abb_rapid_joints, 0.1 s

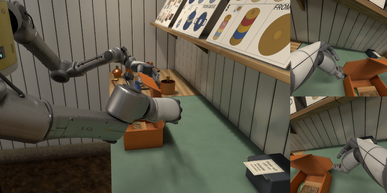R joints 48 66 -77 104 -4 -11 142, 660 -164 974, 9 77 -63, 100 -8 4, 12, tips 15 31 134, 16 70 136, 7 47 80, -11 44 71. L joints 14 37 -13 112 50 -52 57, 654 229 959, 15 -78 -61, -98 -18 0, 12, tips 16 -31 122, 18 -71 124, 7 -47 80, -11 -43 71. Torso joints 780. Base. Camera 532 -886 1304, 8 94 -35, 100 -9 -1
T_ROB_R: MoveAbsJ [48.3,66.1,-77.2,104.3,-4.4,-10.7,141.5], vmax, fine, tool0;
T_ROB_R: g_MoveTo 12.0;
T_ROB_R: Set_thumb [15.3,30.5,134.2];
T_ROB_R: Set_index [16.5,70.1,135.5];
T_ROB_R: Set_middle [6.8,47.3,80.3];
T_ROB_R: Set_ring [-10.9,43.5,71.3];
T_ROB_L: MoveAbsJ [14.0,36.9,-12.6,112.1,50.2,-51.7,57.1], vmax, fine, tool0;
T_ROB_L: g_MoveTo 11.5;
T_ROB_L: Set_thumb [16.5,-31.2,122.4];
T_ROB_L: Set_index [18.3,-70.8,123.8];
T_ROB_L: Set_middle [6.9,-47.0,79.9];
T_ROB_L: Set_ring [-10.8,-43.3,71.2];
Set_torso [780.3];
Set_base [0.0,0.0,0.0];

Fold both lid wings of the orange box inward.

T_ROB_R: MoveAbsJ [49.0,64.3,-78.2,102.7,-2.5,-10.5,141.9], vmax, fine, tool0;
T_ROB_R: g_MoveTo 12.4;
T_ROB_R: Set_thumb [15.4,30.2,134.3];
T_ROB_R: Set_index [16.6,70.1,135.2];
T_ROB_R: Set_middle [6.7,47.3,80.3];
T_ROB_R: Set_ring [-10.9,43.5,71.4];
T_ROB_L: MoveAbsJ [13.9,36.9,-12.6,112.1,50.2,-51.6,57.1], vmax, fine, tool0;
T_ROB_L: g_MoveTo 11.7;
T_ROB_L: Set_thumb [16.7,-30.9,122.5];
T_ROB_L: Set_index [18.5,-70.6,124.3];
T_ROB_L: Set_middle [6.9,-46.2,79.3];
T_ROB_L: Set_ring [-10.8,-43.3,71.4];
Set_base [-0.2,-0.1,0.0];
